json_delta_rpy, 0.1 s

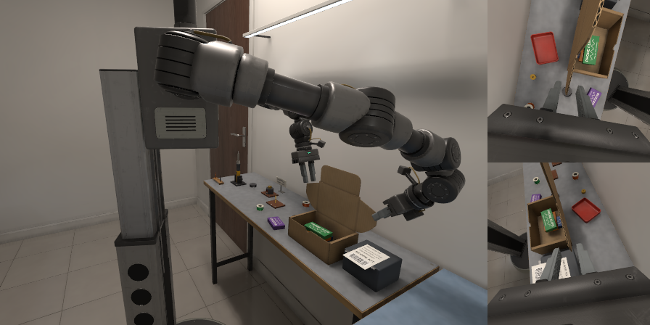R 628 -123 181, -22 66 -72, 95 32 0, 31. L 504 175 200, 13 -31 -94, -92 -39 0, 30. Base. Camera 129 -795 543, 10 96 -26, 99 -10 1

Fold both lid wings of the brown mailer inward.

{"right": {"position": {"x": -2.0, "y": 6.6, "z": -6.7}, "rotation": {"roll": 0.0, "pitch": 0.0, "yaw": 1.2}}, "left": {"position": {"x": 1.3, "y": -2.6, "z": -7.7}}}
